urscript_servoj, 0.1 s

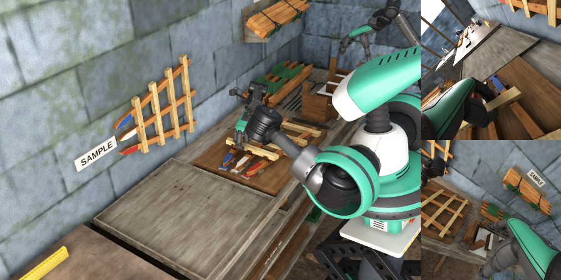R joints 100 88 -32 112 97 -109 24, 358 -399 345, 0 0 -100, 100 0 0, 96, tips 15 -12 123, 21 106 124, 4 106 125, -13 107 122, -28 104 102. L joints 115 -4 -112 53 100 -115 151, 555 37 78, -2 0 -100, 20 -98 -1, 17, tips 15 -31 124, 24 -62 125, 6 -64 125, -10 -43 56, -22 -42 51. Torso joints 195. Base. Camera -322 1020 959, 62 -57 -54, -71 -70 -6
servoj([1.7473, 1.5433, -0.5536, 1.9513, 1.6938, -1.9109, 0.4217]) # right
rq_move(0) # right
set_thumb([0.015, -0.012, 0.123]) # right
set_index([0.021, 0.106, 0.124]) # right
set_middle([0.004, 0.106, 0.125]) # right
set_ring([-0.013, 0.107, 0.122]) # right
set_little([-0.028, 0.104, 0.102]) # right
servoj([2.0151, -0.0697, -1.9593, 0.9318, 1.7454, -2.0064, 2.6429]) # left
rq_move(210) # left
set_thumb([0.015, -0.031, 0.124]) # left
set_index([0.024, -0.062, 0.125]) # left
set_middle([0.006, -0.064, 0.125]) # left
set_ring([-0.010, -0.043, 0.056]) # left
set_little([-0.022, -0.042, 0.051]) # left
set_torso([0.195])
set_base([0.000, 0.000, 0.0000])

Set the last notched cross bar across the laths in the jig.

servoj([2.0094, -0.0706, -1.9595, 0.9232, 1.7448, -2.0060, 2.6375]) # left
rq_move(250) # left
set_thumb([0.017, -0.050, 0.118]) # left
set_index([0.022, -0.052, 0.122]) # left
set_middle([0.005, -0.054, 0.121]) # left
set_ring([-0.010, -0.042, 0.056]) # left
set_little([-0.021, -0.041, 0.051]) # left
set_base([0.000, 0.000, -0.0003])
